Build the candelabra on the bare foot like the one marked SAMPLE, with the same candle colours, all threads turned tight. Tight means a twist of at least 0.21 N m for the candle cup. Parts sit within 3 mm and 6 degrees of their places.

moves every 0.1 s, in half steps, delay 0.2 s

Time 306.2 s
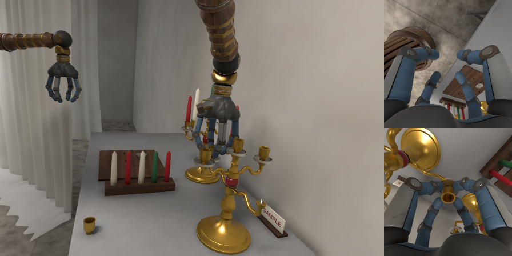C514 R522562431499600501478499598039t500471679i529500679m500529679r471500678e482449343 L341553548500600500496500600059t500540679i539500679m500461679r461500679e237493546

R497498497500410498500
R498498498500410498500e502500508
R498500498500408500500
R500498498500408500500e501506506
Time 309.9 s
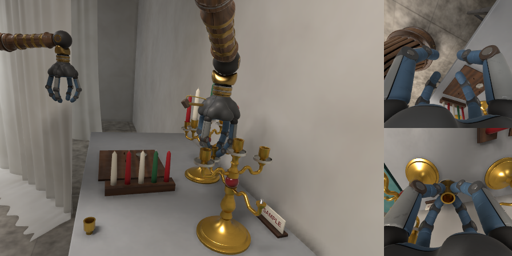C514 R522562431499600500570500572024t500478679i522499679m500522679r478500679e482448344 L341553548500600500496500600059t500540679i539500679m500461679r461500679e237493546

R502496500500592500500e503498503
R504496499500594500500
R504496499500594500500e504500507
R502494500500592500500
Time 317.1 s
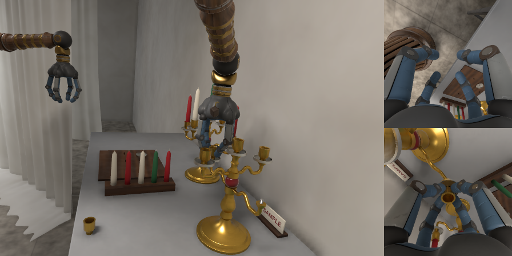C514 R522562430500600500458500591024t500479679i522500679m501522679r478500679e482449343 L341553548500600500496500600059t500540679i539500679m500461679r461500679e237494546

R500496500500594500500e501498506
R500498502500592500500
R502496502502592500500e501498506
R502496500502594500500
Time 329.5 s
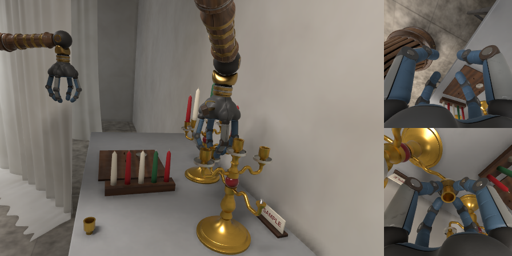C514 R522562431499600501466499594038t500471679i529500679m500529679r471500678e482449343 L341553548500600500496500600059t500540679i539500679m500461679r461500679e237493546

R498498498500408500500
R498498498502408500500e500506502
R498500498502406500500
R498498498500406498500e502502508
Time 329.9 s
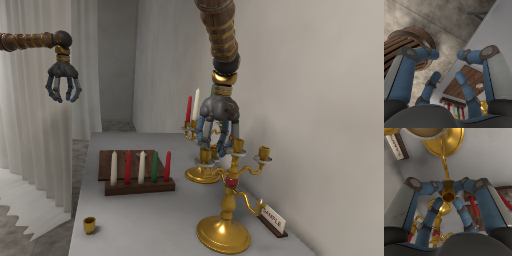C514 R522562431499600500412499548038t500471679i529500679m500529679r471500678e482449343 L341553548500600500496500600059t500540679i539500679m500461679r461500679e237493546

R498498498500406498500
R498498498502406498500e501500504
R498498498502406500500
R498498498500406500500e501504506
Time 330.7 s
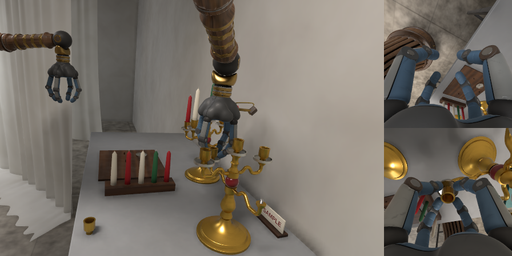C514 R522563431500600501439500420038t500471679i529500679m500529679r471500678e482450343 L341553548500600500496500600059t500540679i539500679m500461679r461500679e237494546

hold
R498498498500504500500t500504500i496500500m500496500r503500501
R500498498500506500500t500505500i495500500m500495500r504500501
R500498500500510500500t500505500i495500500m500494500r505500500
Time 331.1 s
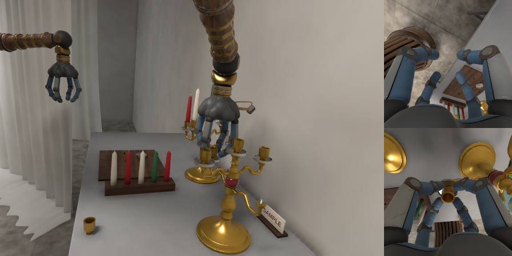C514 R522562430500600501445500417038t500471679i529500679m500529679r471500678e482450343 L341553548500600500496500600059t500540679i539500679m500461679r461500679e237494546

R498498500500518500500t500505500i495500500m500494500r506500500e502500508
R498498498500546500500t500505500i495500500m500494500r506500500
R498498498500576500500t500500499i495500500m500499499r503500500e501500506
R498500498500590500500t500505497i493500496m500491495r507500496
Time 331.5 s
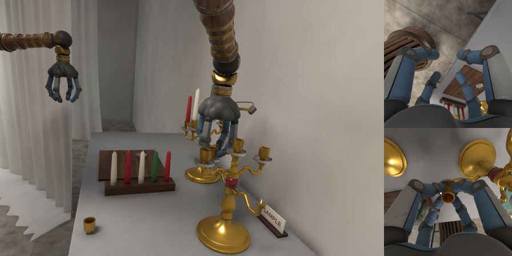C514 R522562431499600500437500422028t500477679i524500679m500524680r476500679e482450343 L341553548500600500496500600059t500540679i539500679m500461679r461500679e237494546

R500500498500592500500t500511494i485501492m500483491r515500491e501500506
R500500500500592500500t500516491i478501486m499476486r523500486
R500498500500592500500t500515492r522499487e501502506
R500498498500592500500e501498506
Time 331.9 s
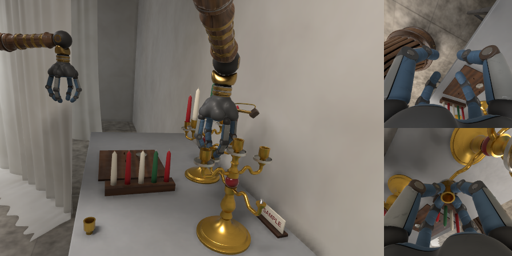C514 R522562430500600501403500475025t500478679i522500679m500522679r477500679e482450343 L341553548500600500496500600059t500540679i539500679m500461679r461500679e237493546

R500498500500592502500
R500496500500592502500i480500488e502498508
R500496500500592500500
R500498500498592500500e502498510
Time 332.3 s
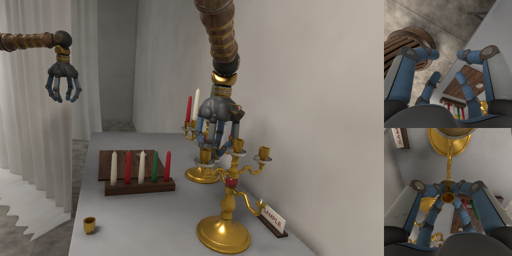C514 R522563430499600501410499544024t500479678i521500678m500522679r478500678e482450343 L341553548500600500496500600059t500540679i539500679m500461679r461500679e237493546

R500496500500592500500
R500496500500592500500e501504504
R500498500500592500500e502500508
R502498500500592500500
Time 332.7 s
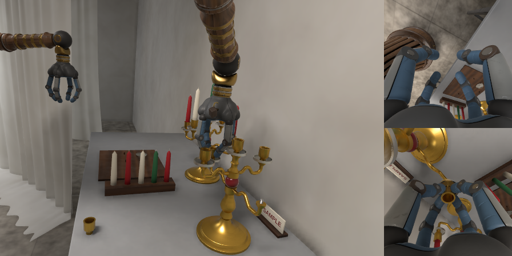C514 R522563430500600501461499592024t500479678i522500678m500522679r478500678e482449343 L341553548500600500496500600059t500540679i539500679m500461679r461500679e237493546

R502496500500592500500e501500506
R502496500500592500500
R502498500500592500500e502496508
R502498500500592500500
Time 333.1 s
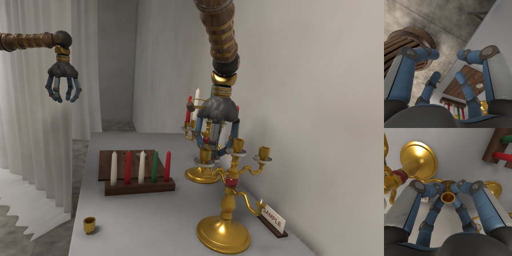C514 R522563430500600501531500595024t500479678i522500678m501522679r478500678e482449344 L341553548500600500496500600059t500540679i539500679m500461679r461500679e237493546

R502496500500592500500e501502506
R500496498502592502500e500498502
R500498498502592500500
R500498498500592500500e501498506
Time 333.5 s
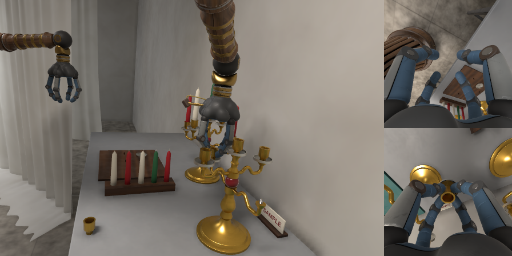C514 R522563431500600500586500552024t500478678i522499678m500522679r478500678e482448344 L341553548500600500496500600059t500540679i539500679m500461679r461500679e237494546

R500496498500592500500
R500498500500594500500e504498507
R500498500500594500500i479503488m497478488r520498489
R500496498500592500500e503502505
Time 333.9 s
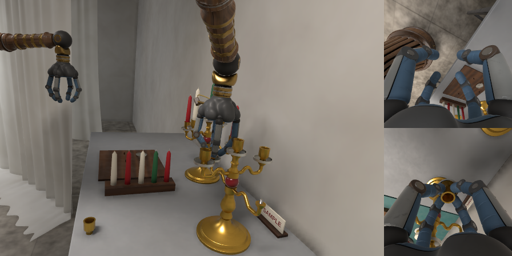C514 R522563431500600501599500483024t500478678i522499678m501522679r478501678e482448344 L341553548500600500496500600059t500540679i539500679m500461679r461500679e237493546

R500496498500592500500t500513493i482508490m491481490r518493490e501498506
R500498498500576500500t500515492i480510488m488479488r521490488
R500496498500538500500r520489488
R498496498500510500500i482511490m487480489r521486488
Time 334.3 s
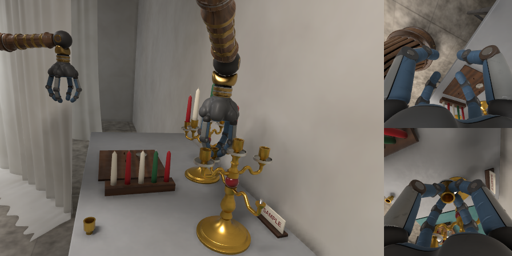C514 R522563431500600501564501423023t500478679i521495678m506521678r479505678e482447345 L341553548500600500496500600059t500540679i539500679m500461679r461500679e237493546

Ri483512490m486481489r522484488
hold
Rt500509495i490504495m495489494r513492493
Rt500501499i499500499m500499499r502500499
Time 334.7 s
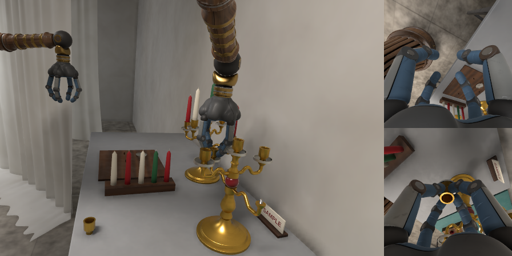C514 R523563431499600500550501414022t500478679i519495677m505520678r478506678e483447345 L341553548500600500496500600059t500540679i539500679m500461679r461500679e237493546

Rt500499500i501500500m501501500r500501500
R498496498t500499500i501500500m500501500r499500500
Rt500499500i501501500m499502500r498499500
Rt500498499i502501499m499502499r497499499
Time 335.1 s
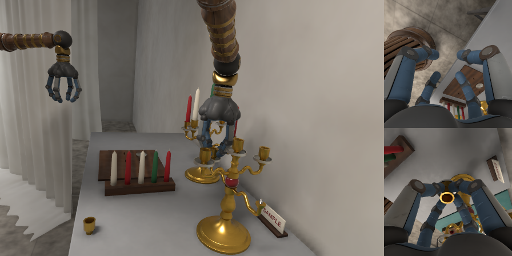C514 R523563431500600500550501414026t500476679i521494678m506522678r476508679e482447345 L341553548500600500496500600059t500540679i539500679m500461679r461500679e237493546

Rt500492500i509503500m497510500r492497500
R498498498t500487500i516504501m496514501r487496501
Rt500484500i519503501m496518501r483495500
Ri514502501m497514501r488496500
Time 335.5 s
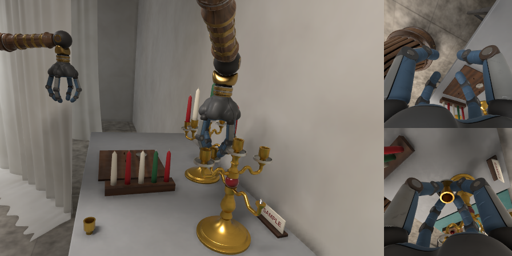C514 R523562431500600500550501413037t500470679i526496677m504527678r471505678e482447345 L341553548500600500496500600059t500540679i539500679m500461679r461500679e237493546

Rt500494500
hold
Ri501501500
R498496498
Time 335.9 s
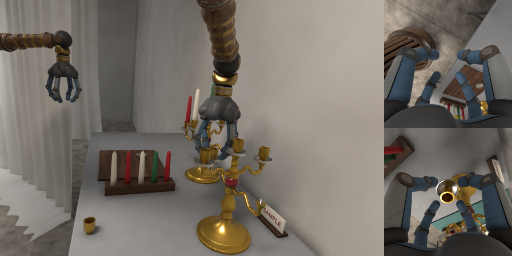C514 R523562431500600500550501413067t500457679i543499678m500543679r457501679e482447345 L341553548500600500496500600059t500540679i539500679m500461679r461500679e237493546

R498486498
R498468498e501482504
R485456506e501474504
R461456517500498500500e498468502
R437468531500494500500e501472512
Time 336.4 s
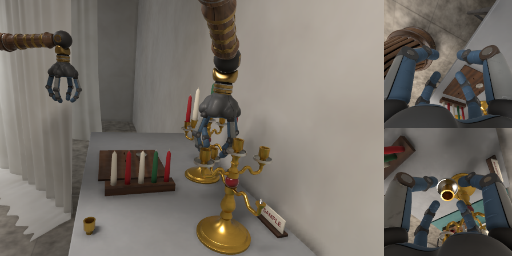C514 R523559431500600500550501413068t500457679i543500678m500544679r457500679e482444344 L341553548500600500496500600059t500540679i539500679m500461679r461500679e237493546

R418486543500492500500e503486524
R411502551500494500500e508500533
R408518554500494502500e510512545
R413524559500494502500e511514559
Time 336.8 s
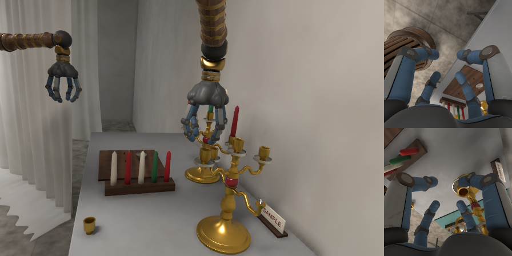C514 R510552437500600501553500415068t500457679i543500678m500544679r457500679e482438346 L341553548500600500496500600059t500540679i539500679m500461679r461500679e237494546

R418530564500494500500
R424528571500494500500
R429530576500492502500e508534578
R436534578500492500500e506536587
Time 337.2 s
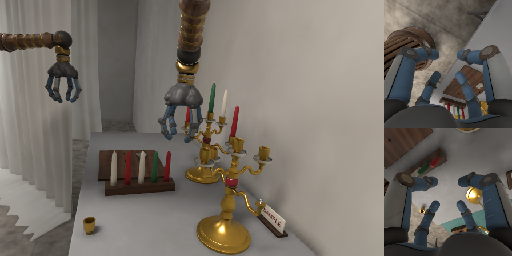C514 R491558451500600500557500418068t500457679i543500678m500544679r457500679e485441357 L341553548500600500496500600059t500540679i539500679m500461679r461500679e237494546

R443538581500494500500e500536588
R447542582502494500500e494544592
R453546583502492500500e490548589
R457548582502492500500e484548592
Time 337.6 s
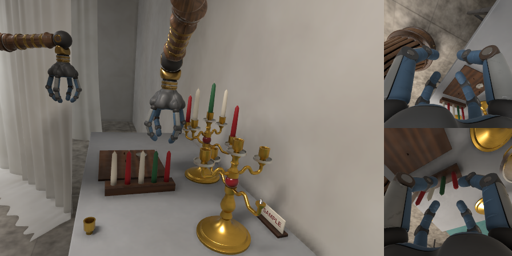C514 R477566469500600500561500421068t500457679i543500678m500544679r457500679e486448376 L341553548500600500496500600059t500540679i539500679m500461679r461500679e237494546

R460548583502494500500e478548593
R462548585502494500500e472546595
R462548585502494500500
R462544587502492500500
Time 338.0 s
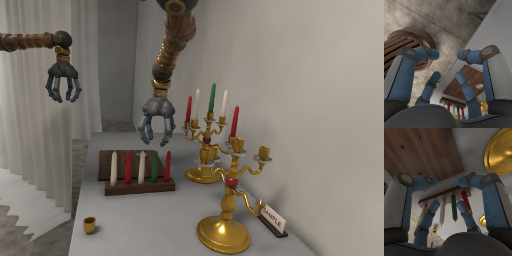C514 R468577488499600500565500424068t500457679i543500678m500544679r457500679e482458396 L341553548500600500496500600059t500540679i539500679m500461679r461500679e237493546

R462542587502492498500e454544593
R458540587502494498500e447540592
R454538586502494500500e442542589
R453542583502492500500e437544582
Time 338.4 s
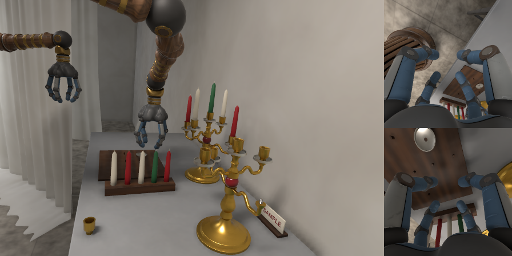C514 R459588508499600499569500428068t500457679i543500678m500544679r457500679e474469417 L341553548500600500496500600059t500540679i539500679m500461679r461500679e237493546

R454546578503492497500e430546580
R461548564503494497500e433544567
R476544538504494499500e449540545
R491532514
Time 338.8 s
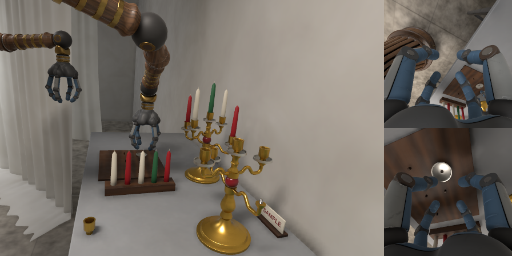C514 R449598527500600499573499432068t500457679i543500678m500544679r457500679e460478436 L341553548500600500496500600059t500540679i539500679m500461679r461500679e237493546

R500514502
R500502498502500500500
R502496498
hold
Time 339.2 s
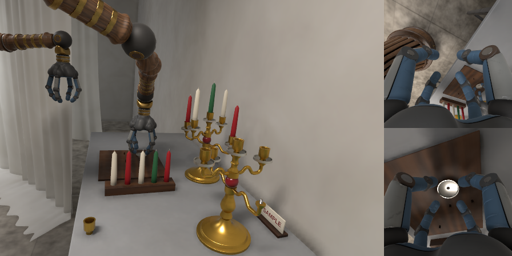C514 R446605533500600500575500434068t500457679i543500678m500544679r457500679e453484442 L341553548500600500496500600059t500540679i539500679m500461679r461500679e237493546

hold
hold
R501498496
R503498495
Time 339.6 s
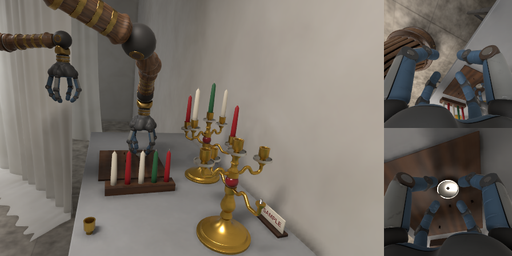C514 R446605533500600500575500434068t500457679i543500678m500544679r457500679e453484442 L341553548501600500496500600059t500540679i539500679m500461679r461500679e237493546

hold
hold
hold
R497508497
R497520495
